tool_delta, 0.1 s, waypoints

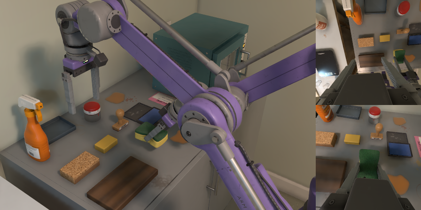R 0 713 936, -49 80 35, 58 0 81, 49. L -188 523 822, 0 100 0, 58 0 82, 80. Camera 782, 1 54 84, 100 -2 0

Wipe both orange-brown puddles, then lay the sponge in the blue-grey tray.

R571524498500499499499 L500500500
